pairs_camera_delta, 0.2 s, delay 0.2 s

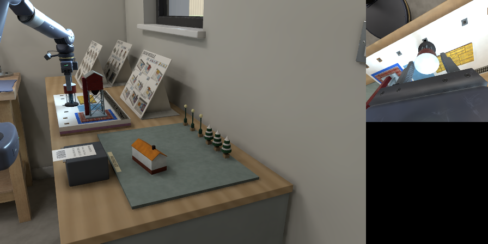R -530 -166 1435, -1 95 33, -28 -32 91, 70. Base. Camera 452, 1 -94 -33

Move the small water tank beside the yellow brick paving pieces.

position x=+0 y=+1 z=+0 rotation rx=+0.5 ry=+0.0 rz=-0.1 grip=-19
